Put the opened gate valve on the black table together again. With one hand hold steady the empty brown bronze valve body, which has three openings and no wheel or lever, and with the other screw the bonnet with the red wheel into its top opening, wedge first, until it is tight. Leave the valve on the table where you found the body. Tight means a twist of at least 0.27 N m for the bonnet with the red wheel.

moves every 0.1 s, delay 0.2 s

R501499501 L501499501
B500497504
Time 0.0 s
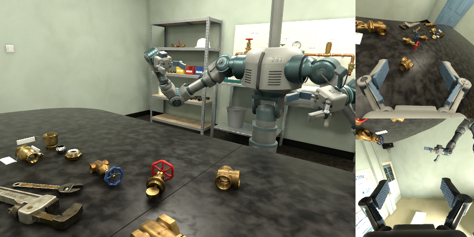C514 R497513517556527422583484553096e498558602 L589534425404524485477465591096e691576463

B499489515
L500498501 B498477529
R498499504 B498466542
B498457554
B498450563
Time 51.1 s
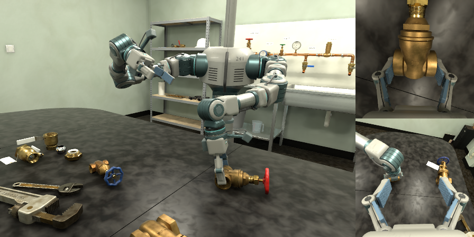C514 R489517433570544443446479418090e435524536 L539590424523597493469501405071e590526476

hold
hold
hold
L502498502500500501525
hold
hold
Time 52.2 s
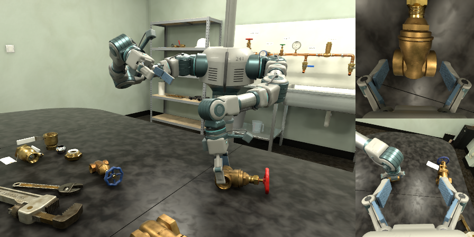C514 R489517433570544443446480418090e435524536 L539590424523597493469501405096e591526476

L498483503
L496472503
L494465503
L494463504
L495463504
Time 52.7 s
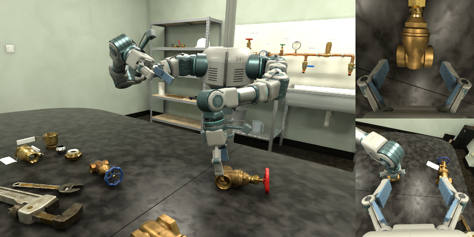C514 R489517433570544443446479418090e435524536 L537581424523597493469501405096e591523475

L496462503
L497466502
L499475502
L501486502
L502493501
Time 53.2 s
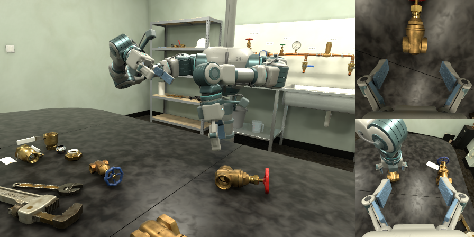C514 R489517433570544443446479418090e435524536 L534563425523597493469501405096e589513475

hold
hold
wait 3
L503500501
hold
hold
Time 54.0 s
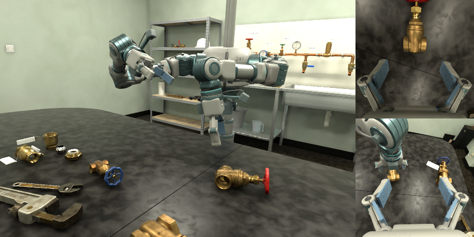C514 R489517433570544443446479418090e435524536 L534560425523597494469501405096e588511475

hold
hold
hold
hold
hold
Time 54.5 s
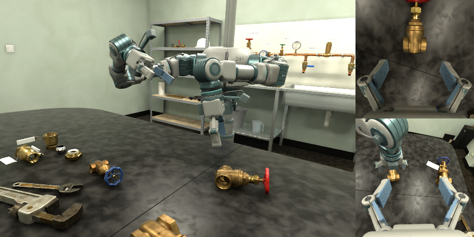C514 R489517433570544443446479418090e435524536 L534561425523597494469501405096e588511475

hold
hold
hold
hold
hold
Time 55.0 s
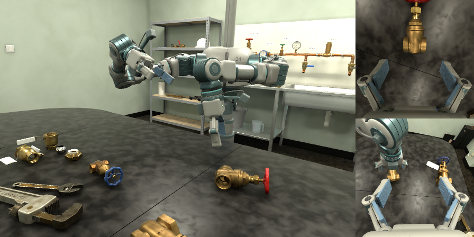C514 R489517433570544443446479418090e435524536 L534561425523597494469501405096e588511475

done
